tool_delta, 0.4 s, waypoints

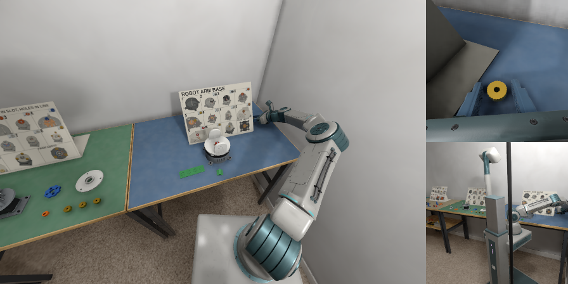R 276 625 781, -60 57 56, 68 0 73, 44. Base. Head 2 48. Camera 644, 0 74 67, 100 0 0

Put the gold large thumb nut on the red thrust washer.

R501500500500500500477 B500500500 E500499
